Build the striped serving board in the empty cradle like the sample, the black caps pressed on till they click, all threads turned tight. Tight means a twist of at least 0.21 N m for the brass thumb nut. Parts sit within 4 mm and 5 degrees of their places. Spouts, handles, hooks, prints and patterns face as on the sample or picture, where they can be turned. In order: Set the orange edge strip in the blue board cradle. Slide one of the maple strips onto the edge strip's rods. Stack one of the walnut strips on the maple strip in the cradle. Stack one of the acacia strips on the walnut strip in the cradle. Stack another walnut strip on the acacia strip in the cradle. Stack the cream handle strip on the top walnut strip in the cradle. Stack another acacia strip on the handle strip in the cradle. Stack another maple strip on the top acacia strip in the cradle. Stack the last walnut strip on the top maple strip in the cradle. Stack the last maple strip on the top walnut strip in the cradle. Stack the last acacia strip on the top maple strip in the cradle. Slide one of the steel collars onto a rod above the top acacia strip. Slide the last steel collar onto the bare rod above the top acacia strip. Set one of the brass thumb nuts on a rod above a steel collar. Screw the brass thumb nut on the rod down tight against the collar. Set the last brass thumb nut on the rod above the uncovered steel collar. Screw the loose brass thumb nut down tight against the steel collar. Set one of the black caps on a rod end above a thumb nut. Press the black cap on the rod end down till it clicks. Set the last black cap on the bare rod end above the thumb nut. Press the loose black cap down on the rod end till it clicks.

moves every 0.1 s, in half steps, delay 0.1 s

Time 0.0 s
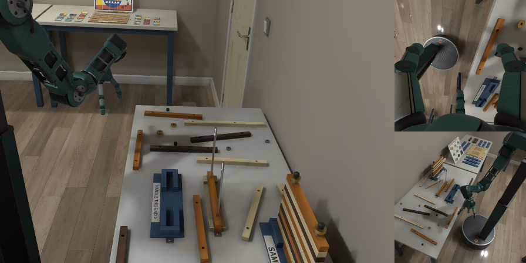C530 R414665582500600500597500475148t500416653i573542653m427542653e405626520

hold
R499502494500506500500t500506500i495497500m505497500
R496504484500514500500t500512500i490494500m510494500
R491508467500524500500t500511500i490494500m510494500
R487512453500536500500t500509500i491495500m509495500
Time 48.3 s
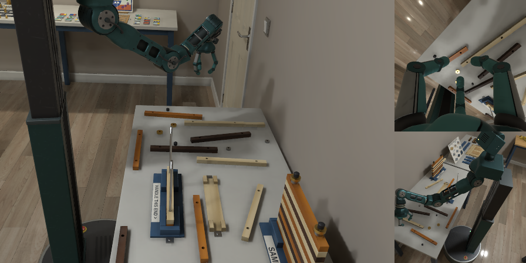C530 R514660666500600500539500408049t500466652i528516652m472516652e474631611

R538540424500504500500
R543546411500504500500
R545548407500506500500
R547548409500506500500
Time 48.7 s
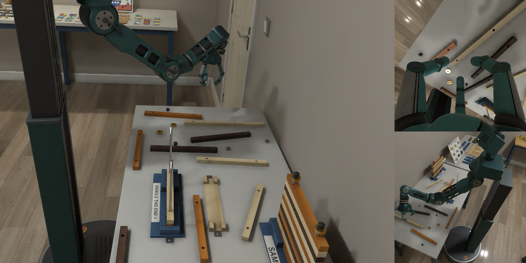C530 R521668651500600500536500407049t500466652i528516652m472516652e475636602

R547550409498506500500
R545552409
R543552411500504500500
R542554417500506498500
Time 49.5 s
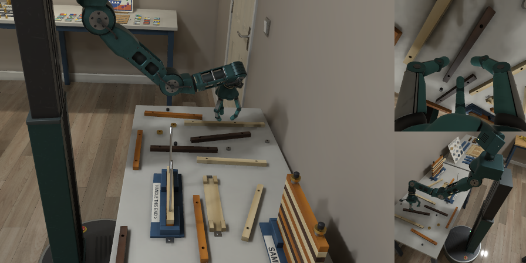C530 R538692614500600500530500405049t500466652i528516652m472516652e480640582

R503540494
R502526500
R500512500
hold
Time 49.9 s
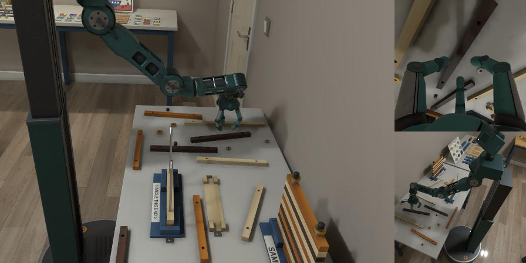C530 R540701612500600500529500404049t500466652i528516652m472516652e480640581

hold
R500512500
R500526500
R500536500500502500500
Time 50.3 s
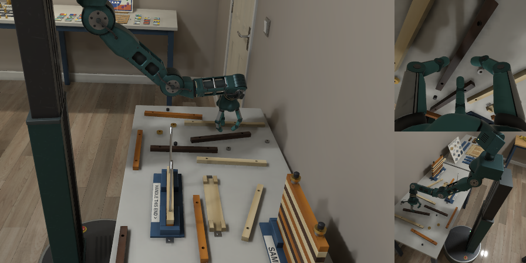C530 R540702612500600500529500404049t500466652i528516652m472516652e480640581

R500540500
R500534500
R500526500
R500520500
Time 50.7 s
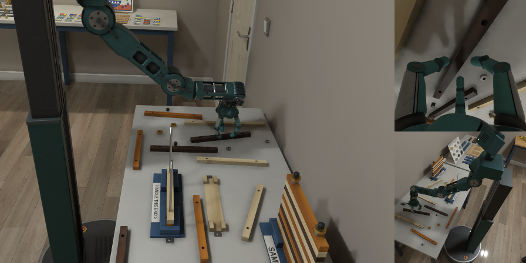C530 R540710611500600500528500404049t500466652i528516652m472516652e482639581

R500514500
R500508500
hold
hold
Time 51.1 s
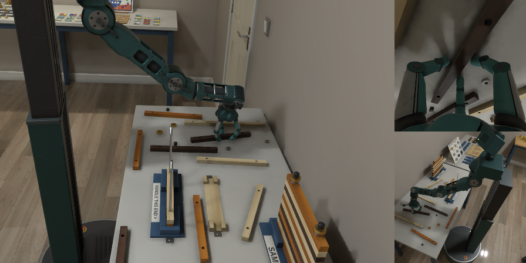C530 R540713611500600500528500404049t500466652i528516652m472516652e483637581

hold
Rt500505500i495497500m504498500
Rt500511500i490494500m509495500
Rt500511500i490494500m510494500
Rt500512500i490494500m510494500
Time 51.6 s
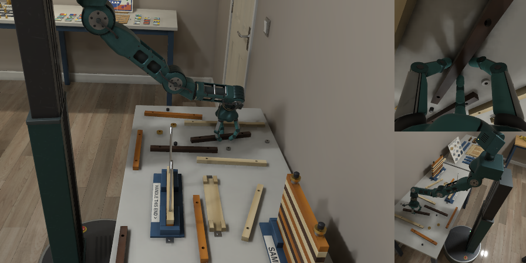C530 R540713611500600500528500404036t500474652i522513653m477513652e483637581

Rt500501499i498499499m501499499
Rt500506496i492495495m507496495
Rt500512493i485492490m514492491
Rt500515493i485491491m515491492
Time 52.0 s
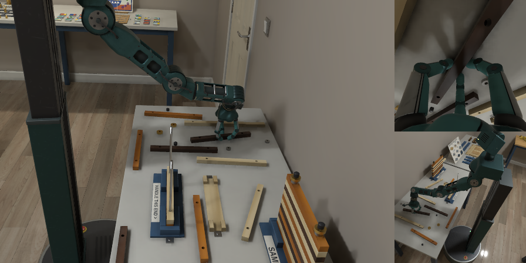C530 R540713611500600500528500404027t500476652i517510651m482510651e483637581

R500494500t500516493i487492493
R500484500i490493495m509494495
R500468498i491493496m508494496
R500452496500502500500i492493495m507494496
